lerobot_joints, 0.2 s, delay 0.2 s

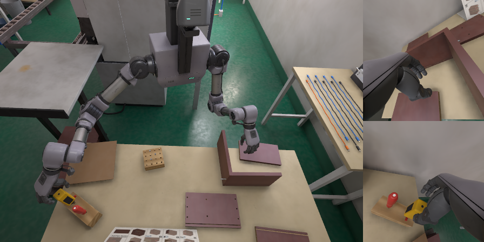R joints 20 57 88 30 -85 48, 494 -672 1019, 0 2 -100, 61 -80 -2, 60, tips 15 9 125, 24 85 126, 5 84 126, -14 85 122, -36 85 109. L joints 7 3 126 3 -96 3, 463 278 922, -1 -1 -100, -100 0 1, 36, tips 15 -21 125, 23 -72 125, 5 -73 125, -13 -73 121, -34 -73 109. Torso joints 444. Base. Camera 861 -253 1855, -58 19 -79, 28 96 3
{"right_j1.pos": 20.3, "right_j2.pos": 57.2, "right_j3.pos": 88.0, "right_j4.pos": 29.8, "right_j5.pos": -84.5, "right_j6.pos": 47.9, "right_grip.pos": 63, "right_thumb_x.pos": 14.9, "right_thumb_y.pos": 9.5, "right_thumb_z.pos": 124.6, "right_index_x.pos": 23.9, "right_index_y.pos": 84.7, "right_index_z.pos": 126.0, "right_middle_x.pos": 5.0, "right_middle_y.pos": 84.5, "right_middle_z.pos": 125.6, "right_ring_x.pos": -14.1, "right_ring_y.pos": 84.6, "right_ring_z.pos": 121.9, "right_little_x.pos": -36.0, "right_little_y.pos": 85.1, "right_little_z.pos": 109.4, "left_j1.pos": 6.9, "left_j2.pos": 3.1, "left_j3.pos": 125.9, "left_j4.pos": 3.1, "left_j5.pos": -96.3, "left_j6.pos": 2.5, "left_grip.pos": 38, "left_thumb_x.pos": 15.2, "left_thumb_y.pos": -21.0, "left_thumb_z.pos": 124.7, "left_index_x.pos": 22.8, "left_index_y.pos": -72.4, "left_index_z.pos": 125.3, "left_middle_x.pos": 5.0, "left_middle_y.pos": -72.5, "left_middle_z.pos": 125.1, "left_ring_x.pos": -13.1, "left_ring_y.pos": -72.6, "left_ring_z.pos": 121.5, "left_little_x.pos": -33.6, "left_little_y.pos": -73.4, "left_little_z.pos": 109.5, "t1.pos": 444.5, "forward.pos": 0.0, "left.pos": 0.0, "turn_left.pos": 0.0}

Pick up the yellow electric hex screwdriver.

{"right_j1.pos": 20.4, "right_j2.pos": 57.2, "right_j3.pos": 86.8, "right_j4.pos": 28.5, "right_j5.pos": -84.0, "right_j6.pos": 47.0, "right_grip.pos": 63, "right_thumb_x.pos": 15.2, "right_thumb_y.pos": 9.3, "right_thumb_z.pos": 124.6, "right_index_x.pos": 24.1, "right_index_y.pos": 84.5, "right_index_z.pos": 126.0, "right_middle_x.pos": 5.0, "right_middle_y.pos": 84.2, "right_middle_z.pos": 125.6, "right_ring_x.pos": -14.4, "right_ring_y.pos": 84.7, "right_ring_z.pos": 121.9, "right_little_x.pos": -36.1, "right_little_y.pos": 84.5, "right_little_z.pos": 109.4, "left_j1.pos": 6.9, "left_j2.pos": 3.0, "left_j3.pos": 125.9, "left_j4.pos": 3.1, "left_j5.pos": -96.3, "left_j6.pos": 2.5, "left_grip.pos": 38, "left_thumb_x.pos": 15.3, "left_thumb_y.pos": -21.1, "left_thumb_z.pos": 124.7, "left_index_x.pos": 22.9, "left_index_y.pos": -72.3, "left_index_z.pos": 125.3, "left_middle_x.pos": 5.0, "left_middle_y.pos": -72.3, "left_middle_z.pos": 125.1, "left_ring_x.pos": -13.0, "left_ring_y.pos": -72.7, "left_ring_z.pos": 121.5, "left_little_x.pos": -33.8, "left_little_y.pos": -73.3, "left_little_z.pos": 109.5, "t1.pos": 444.5, "forward.pos": -0.2, "left.pos": 0.1, "turn_left.pos": 0.0}
